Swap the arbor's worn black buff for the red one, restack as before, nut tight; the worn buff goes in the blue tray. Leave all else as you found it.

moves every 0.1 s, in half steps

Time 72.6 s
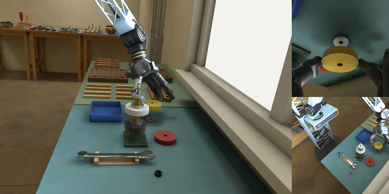C520 R516591479534588467569500572071t500451676i530602674m500545678r470597675e421450459

R501558501t500508499m500487498r500497501
R499550501m500488498
R499538499t500507499m500489498
R499526499i500506496m500490499r500501500
R499516499t500506500i500507495r500503499
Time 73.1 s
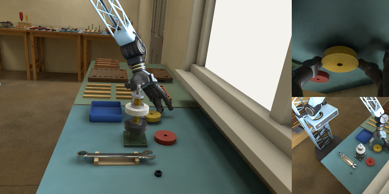C520 R516603479534588467569500572072t500450676i530603674m500546678r470595676e425456463

R500508500i500508495r500504498
Ri500508495m500491499r500504498
Ri500508495r500504498
Rr500504498
Ri500503498r500503498
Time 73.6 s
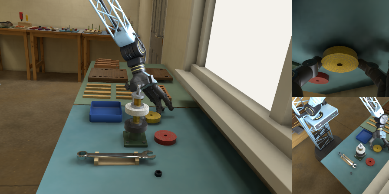C520 R516604479534588467569500572072t500450676i530610669m500546678r470601673e425457463

Rt500503500i500501499m500496500r500501500
Rt500499500i500499500m500499500r500498501
Rm500501500
Rt500499500i500499501
R500502500t500499500i500497502m500501500
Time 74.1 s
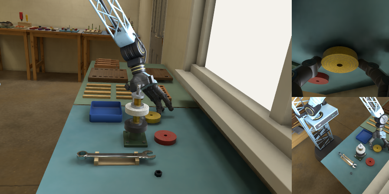C520 R516604479534588467569500572075t500449676i530610669m500547678r470600674e425457463

Rt500498500i500497502m500501500
Rt500495500i500501499m500506500r500502499
Rt500492500i500510493m500509500r500513492
Rt500490500i500514490m500511500r500518489
Rt500493500i500512490m500508500r500518488
